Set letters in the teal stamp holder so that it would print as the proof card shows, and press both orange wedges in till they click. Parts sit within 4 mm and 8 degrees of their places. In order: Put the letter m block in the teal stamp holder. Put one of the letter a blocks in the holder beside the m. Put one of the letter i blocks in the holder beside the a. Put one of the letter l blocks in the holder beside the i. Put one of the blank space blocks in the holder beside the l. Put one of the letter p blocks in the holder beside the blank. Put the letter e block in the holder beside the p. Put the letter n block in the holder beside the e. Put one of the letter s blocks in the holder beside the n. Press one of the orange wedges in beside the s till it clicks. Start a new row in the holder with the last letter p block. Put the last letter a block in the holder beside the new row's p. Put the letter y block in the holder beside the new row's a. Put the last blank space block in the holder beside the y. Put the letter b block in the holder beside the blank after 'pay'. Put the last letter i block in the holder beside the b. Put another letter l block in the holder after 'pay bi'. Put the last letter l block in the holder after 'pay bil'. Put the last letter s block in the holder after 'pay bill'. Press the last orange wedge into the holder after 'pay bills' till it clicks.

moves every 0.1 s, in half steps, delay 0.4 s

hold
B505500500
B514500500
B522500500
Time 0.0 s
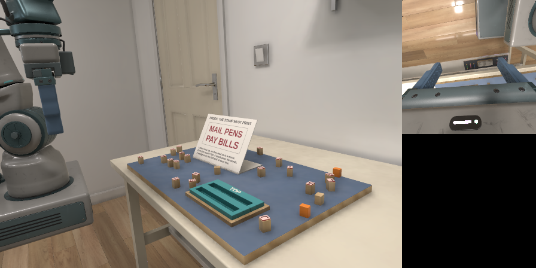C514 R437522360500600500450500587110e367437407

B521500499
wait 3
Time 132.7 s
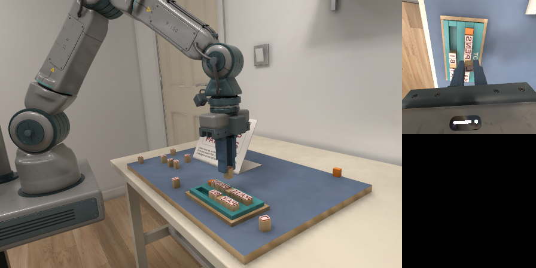C514 R508557389499600498576502565016e443450424

R500512500
hold
hold
hold
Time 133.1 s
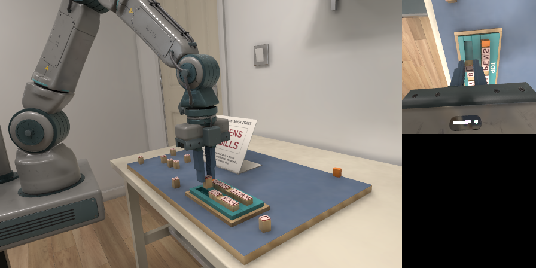C514 R499562388500600500583500555016e440448423

R502502500
R502506500501500498500
R501510498503500495500
R501510498
R501510498
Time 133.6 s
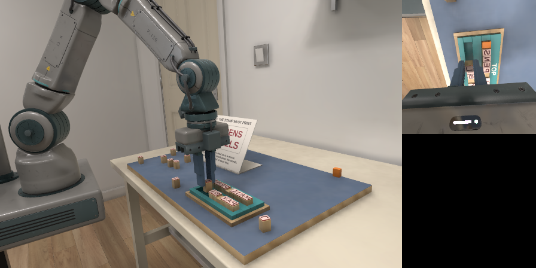C514 R499563388500600500583500555016e440448423

R503510497
R503510495
R501510496
R501510498
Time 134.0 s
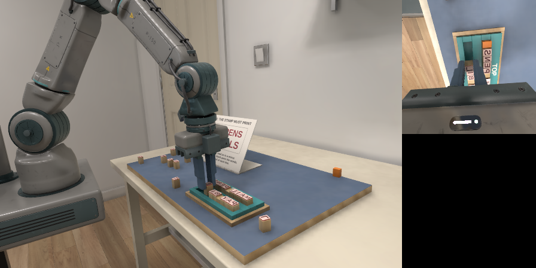C514 R499565388502600501583497555016e441448422

R500508500
R500506500500500500510
R500502500500500500508
hold
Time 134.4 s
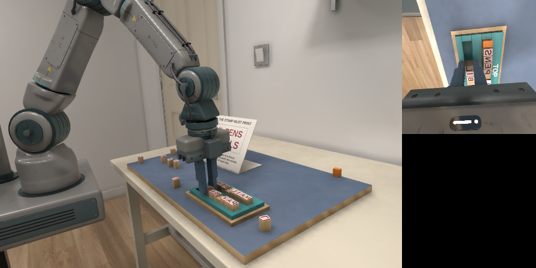C514 R500567387502600501583497555016e443449421

R500500500
hold
hold
R500484500
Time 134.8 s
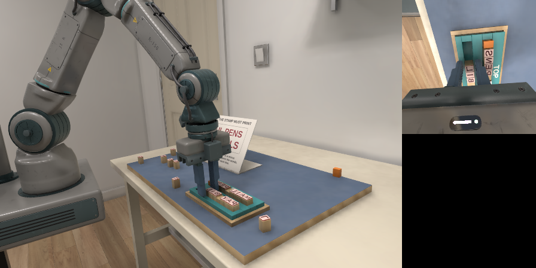C514 R500568387502600501583497555024e444450421

R501468498500500500505
R514462482500504500500
R530468462500508500500
R551480435500514502500
R565486417499518502500
R573496407499522502500
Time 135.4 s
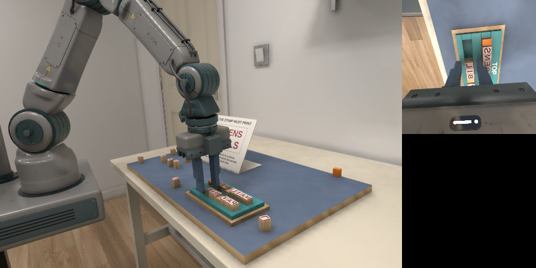C514 R500564387502600501583497555029e442449421

R573500407499522502500
R563506418500518500500
R550512433500514500500
R533516457500510500500
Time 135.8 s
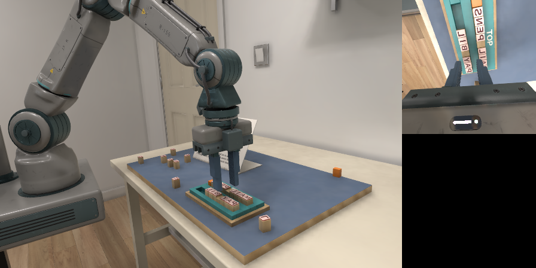C514 R511560373501600501589499546029e448453418

R519518477500506500500
R506514492
R501506498
R500500500
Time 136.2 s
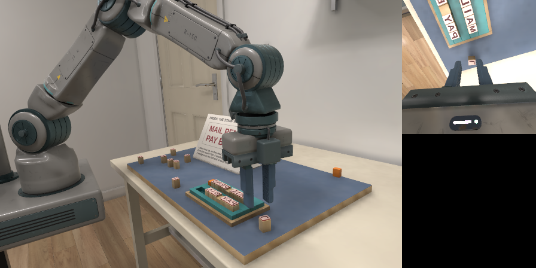C514 R523561357500600501594500534029e461465409

hold
R500502500
R500514500
R500528500498502500500
R500530500
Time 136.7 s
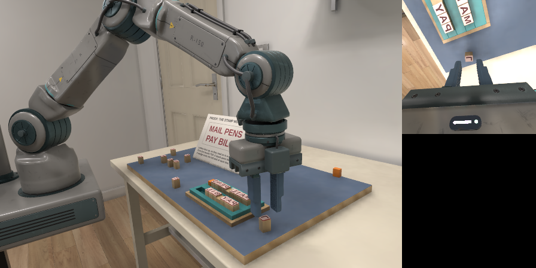C514 R525564355500600501595500533029e463469407

R500522502
R500512500
R500506500500500498471
hold
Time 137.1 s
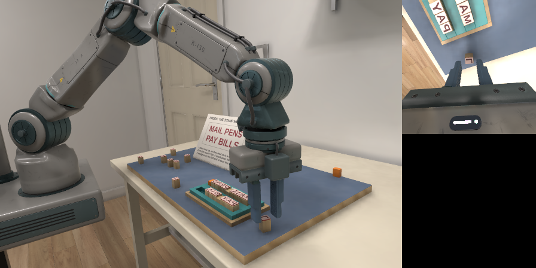C514 R525567355500600500595500532029e464470407

hold
hold
R500496500
R500482500
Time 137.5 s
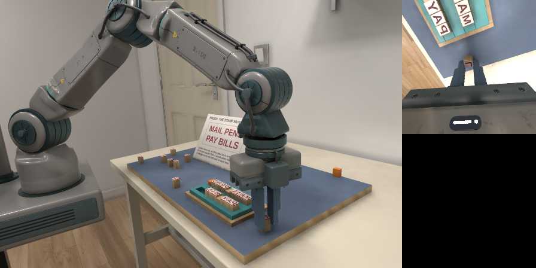C514 R525570355500600500595500532016e465471407

R500466500
R497458503500492500500
R494458508500480500500
R487464515500456502500
R481472523500436500500
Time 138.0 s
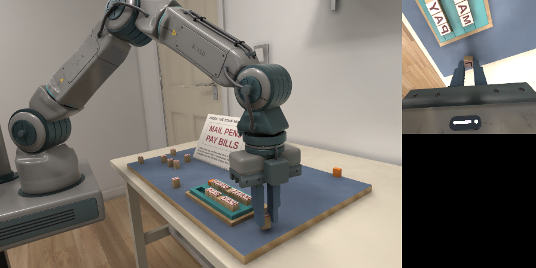C514 R525568355500600500595500532016e465470407

R476480530500420500500
R473484533500412500500
R473490535500408500500
R473494535500406500500
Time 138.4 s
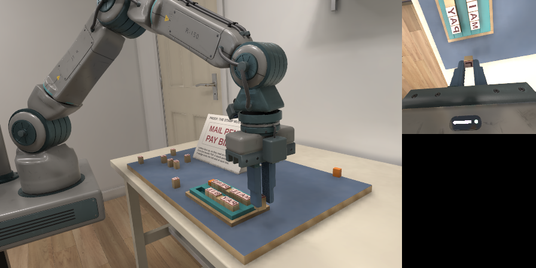C514 R523560357500600500586500552016e461466408

R473496535500406500500
R473496535500406500500
R473498535500406500500
R473498535500406500500
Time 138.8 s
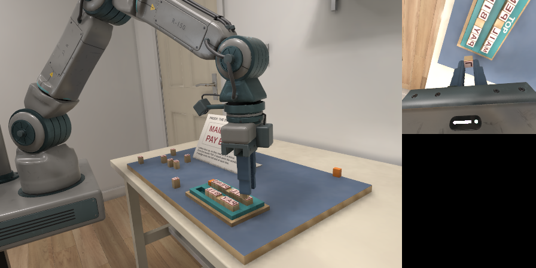C514 R518557364500600500539500592016e453458407

R473500535500406500500
R475498533500406500500
R473498535500406500500
R473500535500408500500
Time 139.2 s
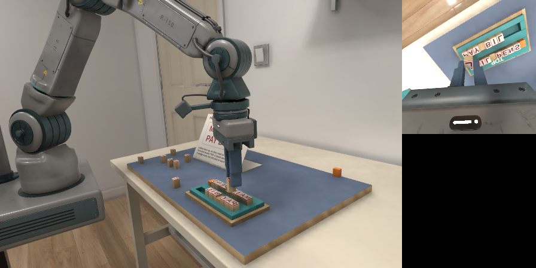C514 R512557372500600500472500596016e446453406

R473500535500408498500
R473502535500406500500
R473504535500406500500
R475506535500408500500
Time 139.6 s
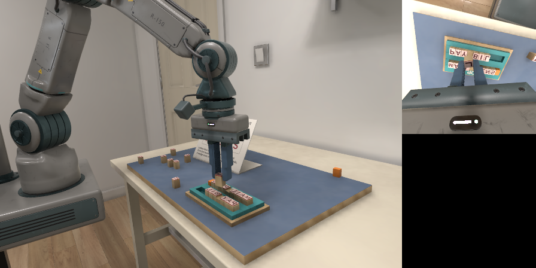C514 R507556379500600500418500557016e440449406

R476506530500418500500
R479510525500430500500
R484514520500446500500
R489518513502462500500
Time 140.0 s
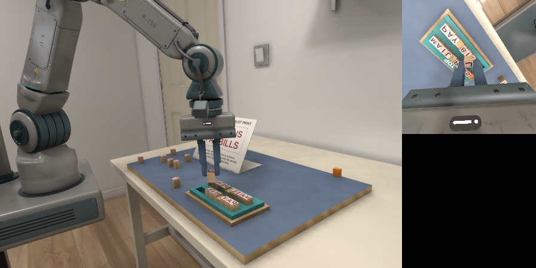C514 R501557386500600500400500494016e434446405

R496522507502480500500
R499522502500492500500
R500516502
R500508500
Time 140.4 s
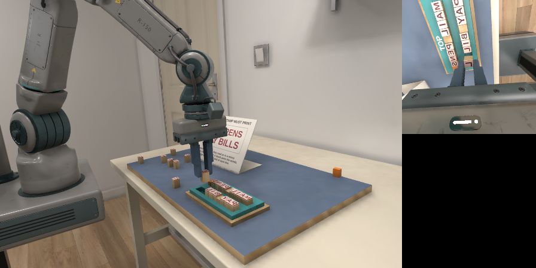C514 R497559391500600500413500450016e431445405

hold
hold
hold
R500500500
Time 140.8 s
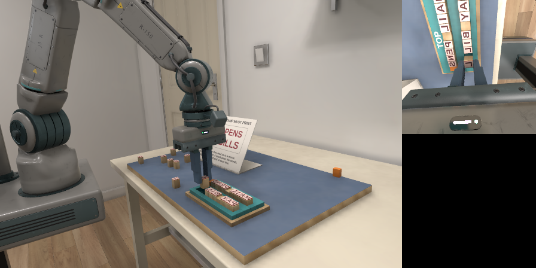C514 R497563392500600500417500445016e433446404

R500504500
R502510500
R502512500
R501512498
R501510498
R501510498
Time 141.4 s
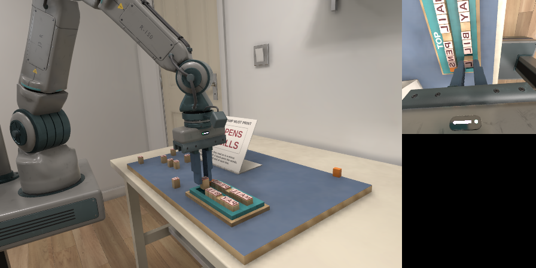C514 R497564392500600500417500445016e433446403

R503510497
R501510496
R501510496
R500508498
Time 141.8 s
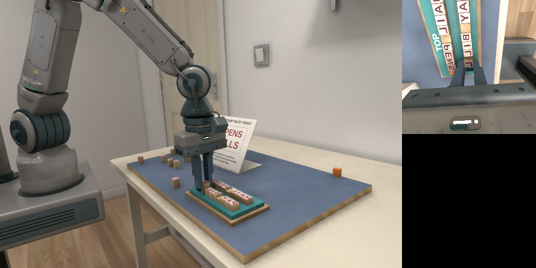C514 R497566391500600500417500445016e435447403

R500504500500500500510
R500500500500500500508
hold
R500500500
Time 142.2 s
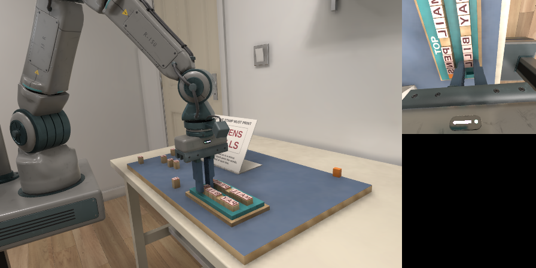C514 R498568390500600500417500445016e436448402

hold
hold
R500484500
R499470502500502500497
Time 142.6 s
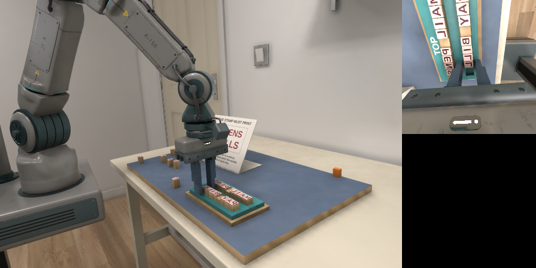C514 R498569390500600500417500445024e436448402

R496464511500508498500
R490468527500520500500
R483476549500538500500
R477484567500554500500
R470492583500568502500
R468494592500574502500
